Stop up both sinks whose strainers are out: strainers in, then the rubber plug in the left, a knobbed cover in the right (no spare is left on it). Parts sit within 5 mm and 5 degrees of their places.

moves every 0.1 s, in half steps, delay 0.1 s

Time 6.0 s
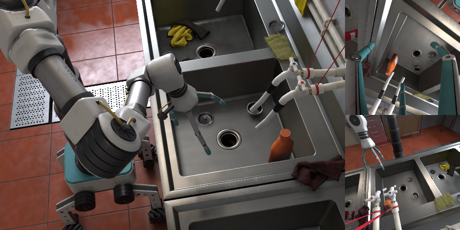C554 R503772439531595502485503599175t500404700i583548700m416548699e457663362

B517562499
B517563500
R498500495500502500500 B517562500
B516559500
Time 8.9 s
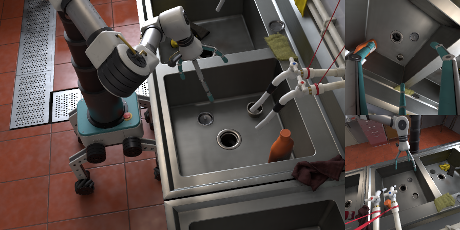C554 R508786497531595501486503599175t500404700i583548700m416548699e457684417

R496554502e487566495
R499550502e489562496
R499550502e491558495
R497548501e491558495
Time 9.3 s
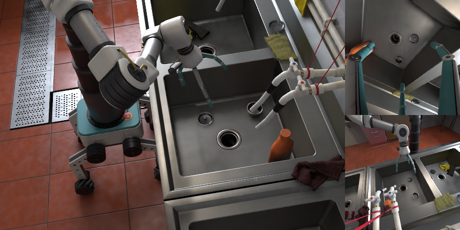C554 R508794497531595501486503599175t500404700i583548700m416548699e455692417

R497548501e491560495
R497550501e491562495
R497552501e491562495
R499552502e491562495
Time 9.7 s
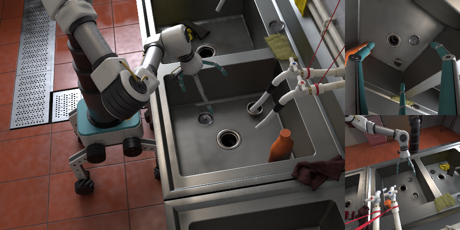C554 R508803497531595501486503599175t500404700i583548700m416548699e454703416

R499552502e491562495
R497550501e493562496
R497552501e491564495
R497550501e491564495
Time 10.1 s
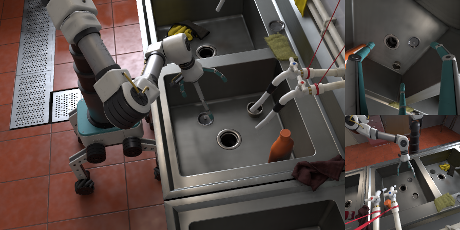C554 R508812497531595501486503599175t500404700i583548700m416548699e454714416

R499546502e490564494
R499536502e491558492
R501524503e491546492
R500510500e490528494
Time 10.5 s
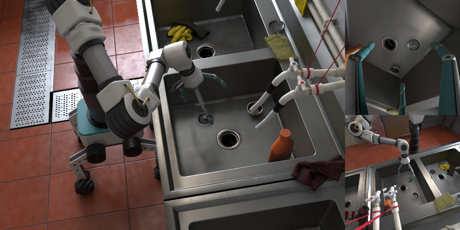C554 R508820497531595501486503599175t500404700i583548700m416548699e452725415

hold
hold
hold
hold
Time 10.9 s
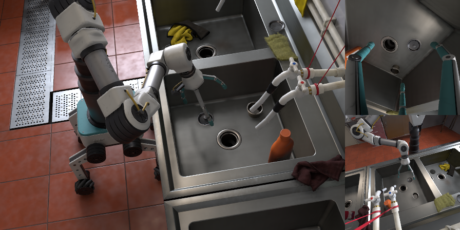C554 R508821497531595501486503599175t500404700i583548700m416548699e451728415

R514504508t500503500i497498500m503498500
R534508512t500509500i492496500m508495500
R560518520t500512500i490494500m510494500
R577528523t500511500i490494500m510494500
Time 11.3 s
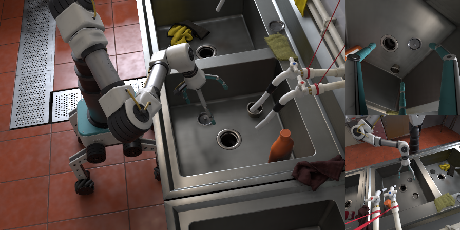C554 R511822498531595501486503599165t500411700i577545700m423544700e452730416

R591538526501500498500t500511500i491494500m510494500
R599544528502500497500t500511500i490495500m510494500
R607544530t500511500i490495500m510494500
R607542530502500501500t500511500i490495500m510494500
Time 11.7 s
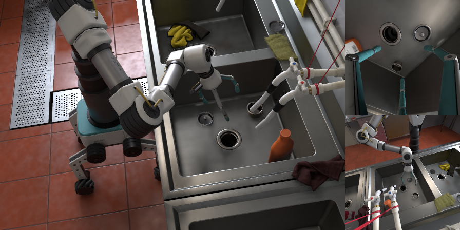C554 R526829502532595502486503599135t500426700i564537700m436537700e459735423

R605534529501500514500t500511500i491494500m510494500
R602526528499500527500t500511500i491494500m510494500
R595516526498500536500t500511500i490494500m510494500
R588512527497500537500t500511500i490494500m510494500
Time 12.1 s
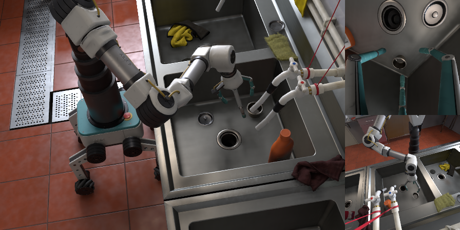C554 R544835506523597502486502599106t500441700i552530700m449529700e469740435

R579512524498500536500t500512500i490494500m511494500
R568516522498500529500t500512500i490494500m511494500
R548520516498500520500t500512500i490494500m511494500
R528522511499500511500t500512500i489494500m511494500
